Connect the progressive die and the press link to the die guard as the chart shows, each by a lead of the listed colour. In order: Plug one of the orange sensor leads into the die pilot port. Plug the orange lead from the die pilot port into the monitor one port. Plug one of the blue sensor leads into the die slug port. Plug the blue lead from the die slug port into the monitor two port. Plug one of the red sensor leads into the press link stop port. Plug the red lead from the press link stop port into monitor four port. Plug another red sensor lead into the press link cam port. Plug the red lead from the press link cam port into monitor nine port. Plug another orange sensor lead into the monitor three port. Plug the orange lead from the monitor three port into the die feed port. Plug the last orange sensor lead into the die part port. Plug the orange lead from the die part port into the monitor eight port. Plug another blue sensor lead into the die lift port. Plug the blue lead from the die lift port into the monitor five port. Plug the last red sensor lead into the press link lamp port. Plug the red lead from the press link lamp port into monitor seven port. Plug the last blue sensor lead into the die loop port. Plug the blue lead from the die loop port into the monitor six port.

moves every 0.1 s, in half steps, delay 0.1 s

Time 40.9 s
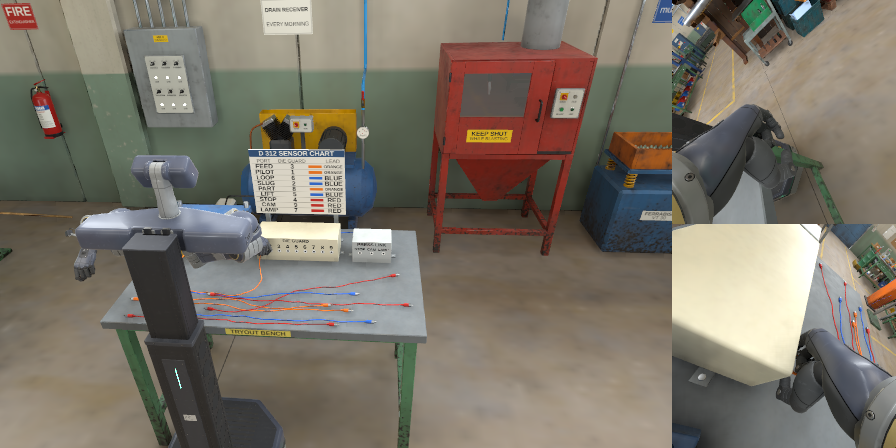C531 R404796689496600507598505480005t513532605i519561609m506545563r490543556l478542551e359740614 L224787645498600501512500599010t518471606i518436608m507456574r490460566l478461560e306734658

R501488494t503501501i499501499m500498507r500498506l500499503e494490501
R503476488t503497501i499503499m500499507r500496505l501498506e490486497
R511462475500504500500t503497501m500500506r500498505l501499504e487488492
R524454461500510500500m500500502r500499505l501499504e487488490
R544466448500520500500m500500502r500501503l500500502e493494495
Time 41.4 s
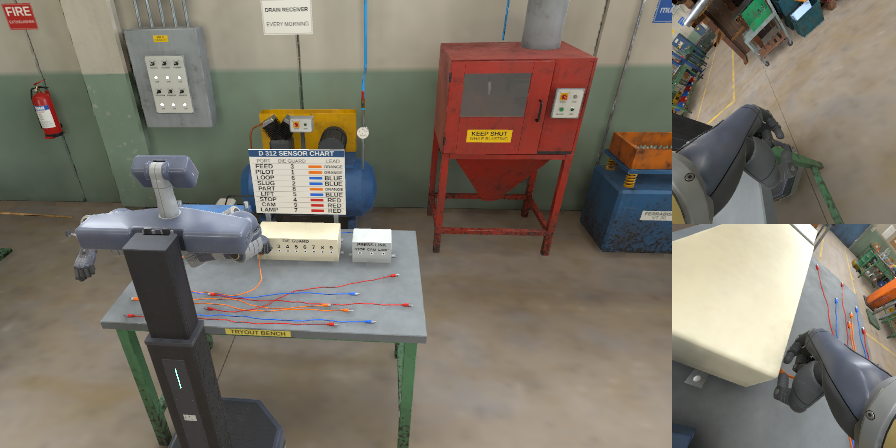C531 R405791686496600507598505479008t516531606i518564608m506543572r490540562l479539557e357738613 L224787645498600500512500599010t518471606i518436608m507456574r490460566l478461560e306734658

R565484440498532500500r500500502e502500504
R575494437498536500500l500500501e509504511
R575496437498536500500m500500501e512504517
R575498441498534500500e517504522
R576500443498534498500e521504528
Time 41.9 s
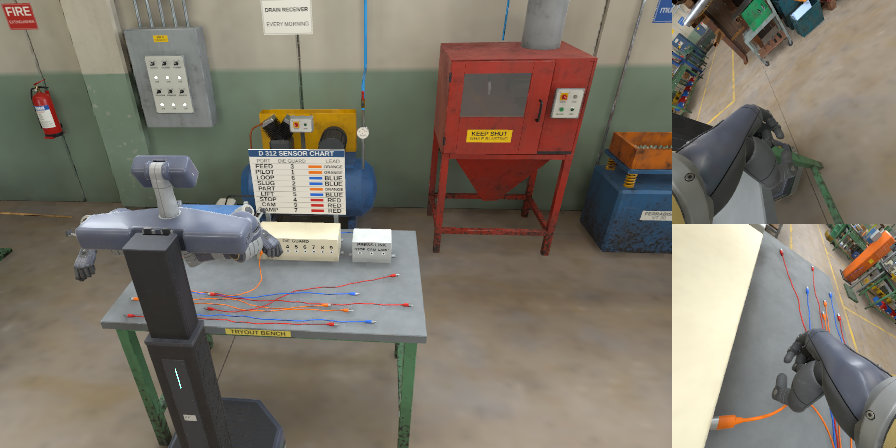C531 R424786669498600507586505450009t518530606i518564608m506543574r490540566l479539560e358738614 L224788645498600500512500599010t518471606i518436608m507456574r490460566l478461560e306734658

R576504445498536498500
R574506449498536500500 L504498498
R575508453498534500500 L512498499
R577512452498534500500e545504543 L526498497500502500500
R577514454498534500500e550500546 L550500496500504500500
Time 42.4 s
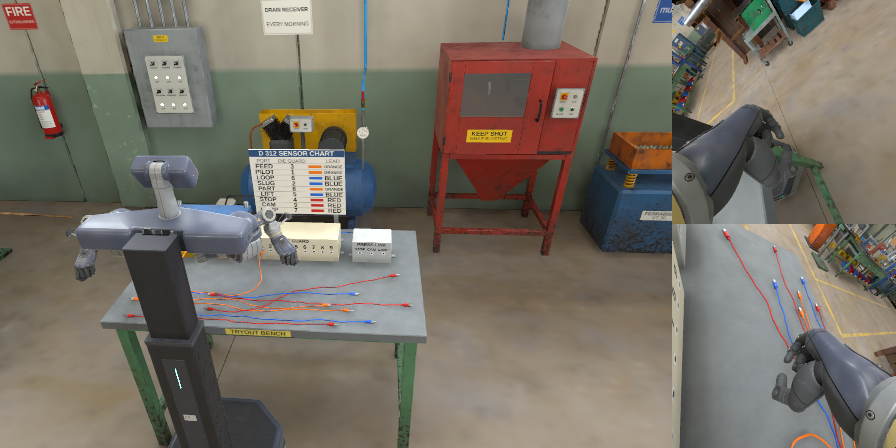C531 R445788655500600505565504424009t518530606i518564608m506543574r490540566l479539560e367740624 L225787645498600501512500599010t518471606i518436608m507456574r490460566l478461560e309734658

R577516456498534500500e556502546 L572500497500504500500
R577516456498536498500e564504543 L588500497500504500500
R577516456498536498500e569504540 L598500496500506500500
R575514457500534500500e573502540 L602502496500506500500
R575514457500534500500e579500537 L602504496500506500500
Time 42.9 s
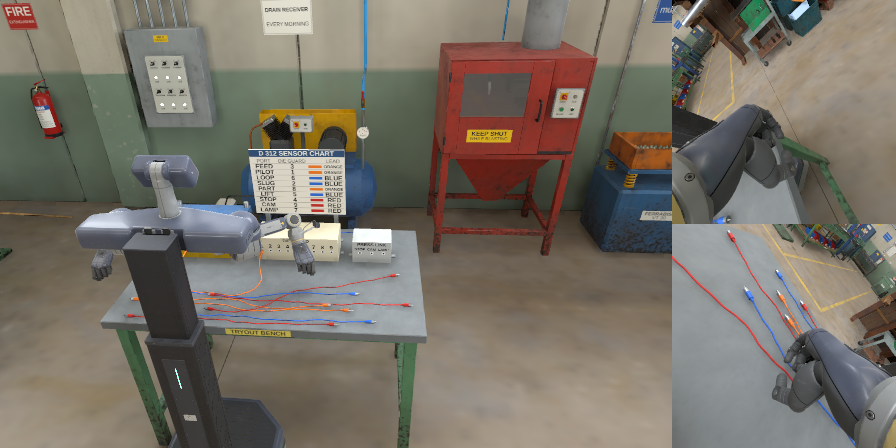C531 R466792643502600503535502406009t518530606i518564608m506543574r490540566l479539560e385740636 L247788645497600501517500599010t518471606i518436608m507456574r490460566l478461560e333737652

R575514457500534500500e586500532 L600506498500504498500
R575516457498534498500e590498525 L600510498500504498500
R575516457498536498500 L600512498498506498500
R573514457500534500500 L600514498498506498500e575496441
R566512460500530500500 L598518496500506498500e569492439
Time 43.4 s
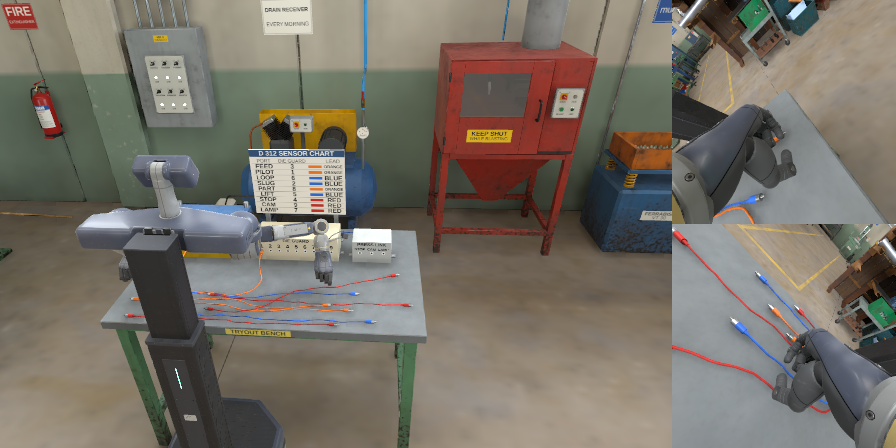C531 R487797632502600501502501400009t518530606i518564608m506543574r490540566l479539560e411740643 L276791645497600501522500597010t518471606i518436608m507456574r490460566l478461560e357738637

R554508467500526498500 L596518496500504498500e565492434
R538506477500518498500 L597520498500504498500e556490433
R520502485500510498500 L595522499500506498500e547488436
R507500493 L584520498500506498500e537488443
R500498498500502500500 L570516498e527492454
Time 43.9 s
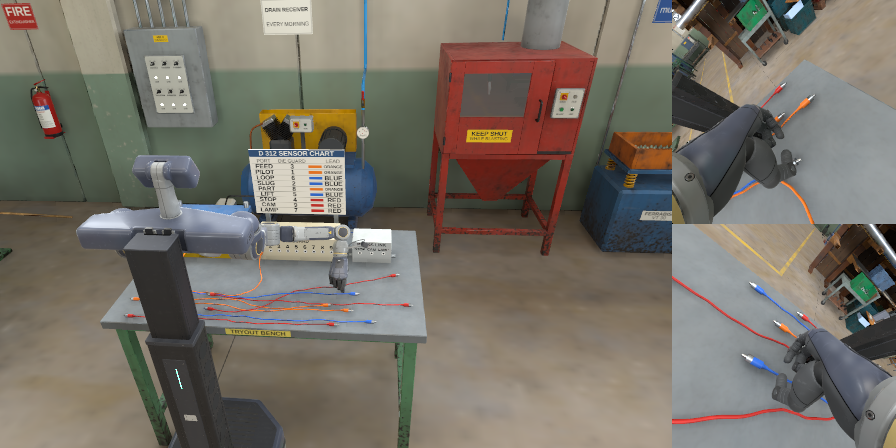C531 R499799625503600500484500401009t518530606i518564608m506543574r490540566l479539560e424739643 L301796645497600501527500596010t518471606i518436608m507456574r490460566l478461560e370736622

L546512498500502498500e517492472
L524506499
L512502501
L506502499
hold
